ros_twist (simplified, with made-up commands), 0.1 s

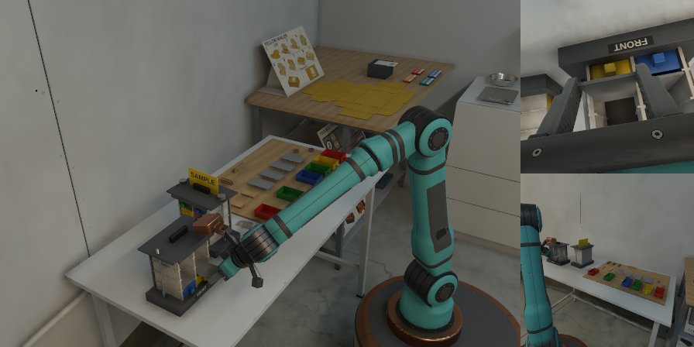R 715 311 83, 62 -24 -74, 35 94 -1, 58. Base. Camera 349 1400 1045, 18 -86 -48, -98 -20 -2

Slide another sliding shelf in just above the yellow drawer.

twist: {linear: {x: 0.074, y: -0.025, z: -0.032}, angular: {x: 0.00, y: 0.00, z: 0.00}}
gripper: {position: 0.049}
cmd_vel: {linear: {x: 0.000, y: 0.000}, angular: {z: 0.00}}
